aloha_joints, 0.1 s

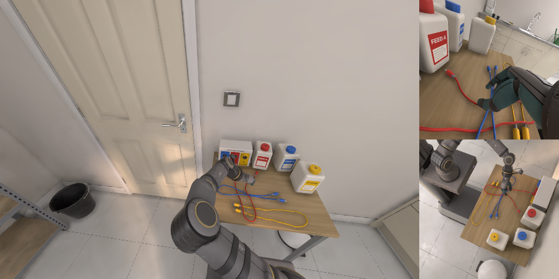R joints -76 60 -69 105 14 52 124, 484 31 72, 39 -12 -91, -29 -96 1, 16, tips 13 19 104, 13 60 105, 5 36 63. Torso joints 515. Base. Camera 25 171 699, 78 10 -62, 13 -99 0
[-1.323, 1.048, -1.209, 1.838, 0.247, 0.910, 2.168, 0.20, 0.013, 0.019, 0.104, 0.013, 0.060, 0.105, 0.005, 0.036, 0.063, 0.515, 0.000, 0.000, 0.000]

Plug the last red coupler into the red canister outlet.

[-1.217, 1.175, -1.228, 1.711, 0.280, 0.920, 2.303, 0.21, 0.013, 0.018, 0.104, 0.013, 0.060, 0.105, 0.005, 0.036, 0.063, 0.515, 0.000, 0.000, 0.000]
